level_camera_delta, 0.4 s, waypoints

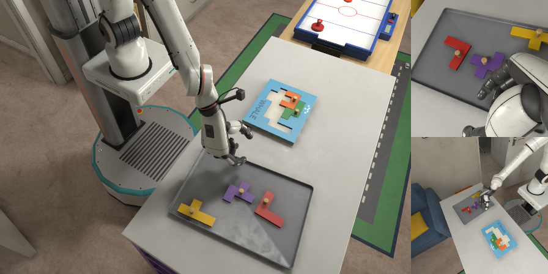R 129 762 500, 67 71 24, -26 53 -81, 35, tips 21 27 176, 21 106 178, 9 62 105, -14 57 93, -31 56 84. Base. Camera 856, 0 82 58, 100 0 0

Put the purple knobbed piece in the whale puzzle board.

R424501406443500510499i500500500m500501500r500499499l501500500 B500500500
